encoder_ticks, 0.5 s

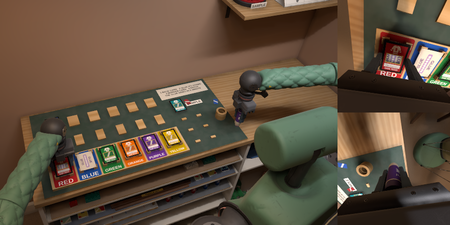R joints 114 76 -114 138 -87 85 -16, 509 -341 122, 0 0 -100, -98 22 0, 29. L joints 87 64 -93 107 -93 85 -150, 738 405 47, 0 0 -100, -21 -98 0, 63. Torso joints 569. Base. Camera -132 600 1163, 55 -46 -69, -58 -81 7
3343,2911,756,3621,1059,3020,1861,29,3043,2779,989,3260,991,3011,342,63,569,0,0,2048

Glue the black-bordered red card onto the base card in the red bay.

3343,2911,756,3621,1059,3020,1861,21,3040,2780,989,3259,990,3009,337,70,569,0,0,2048
